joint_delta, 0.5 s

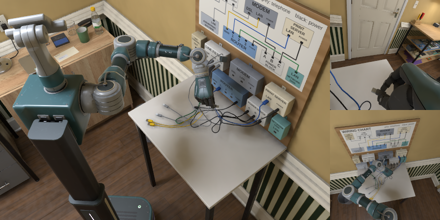R joints 82 -4 93 104 -119 -72 98, 253 -546 244, -3 -30 -95, -100 9 0, 0, tips 16 37 123, 17 58 125, 6 45 62, -10 43 56, -22 42 51. Torso joints 863. Base. Camera -626 -485 1248, 64 11 -76, 8 -99 -8

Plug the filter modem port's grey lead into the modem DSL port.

R522437494550580637326500t503517493i502482493m500500501r500500500l500500500 B500500500
